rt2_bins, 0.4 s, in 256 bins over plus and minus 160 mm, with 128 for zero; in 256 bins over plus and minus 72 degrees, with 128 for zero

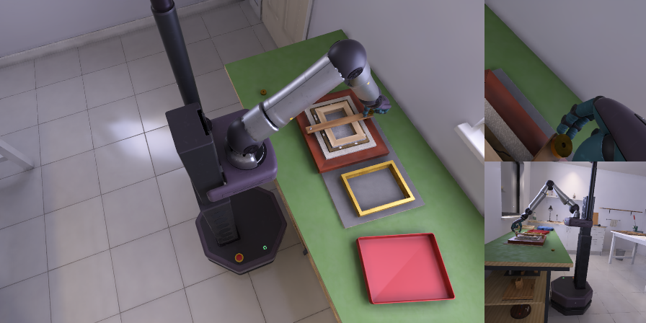R 650 75 916, -1 1 -100, 98 20 -1, 35, tips 15 22 125, 24 72 125, 7 73 126, -10 40 66, -21 39 60. Base. Camera -83 -459 1989, 12 43 -90, 94 -35 -4

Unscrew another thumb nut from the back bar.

0 128 128 128 128 128 93 161 128 128 128 128 128 128 128 128 128 128 128 128 128 128 128 128 128 128
